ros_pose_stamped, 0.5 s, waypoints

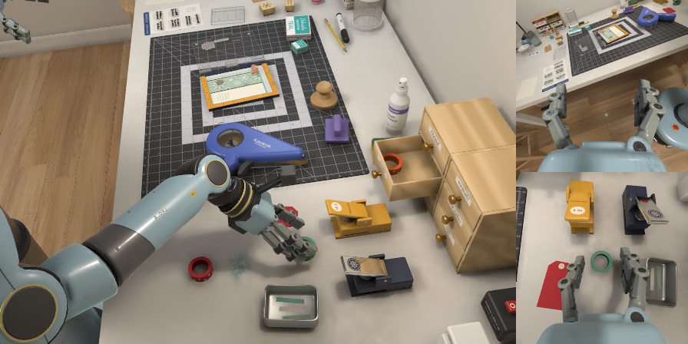R 348 -527 40, 39 -53 -75, -70 -70 14, 59. L 440 334 172, 50 -75 -43, -87 -44 -23, 104. Camera -39 -808 767, 48 46 -75, 62 -78 -8
right_pose: {position: {x: 0.3485, y: -0.5268, z: 0.0401}, orientation: {x: 0.874, y: -0.335, z: 0.294, w: 0.192}}
right_gripper: {position: 0.0591}
left_pose: {position: {x: 0.4397, y: 0.3337, z: 0.1725}, orientation: {x: 0.687, y: -0.493, z: 0.499, w: 0.189}}
left_gripper: {position: 0.1040}

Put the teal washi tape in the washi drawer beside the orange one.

right_pose: {position: {x: 0.3502, y: -0.5300, z: 0.0218}, orientation: {x: 0.874, y: -0.336, z: 0.294, w: 0.192}}
right_gripper: {position: 0.0542}
left_pose: {position: {x: 0.4398, y: 0.3337, z: 0.1724}, orientation: {x: 0.687, y: -0.493, z: 0.499, w: 0.189}}
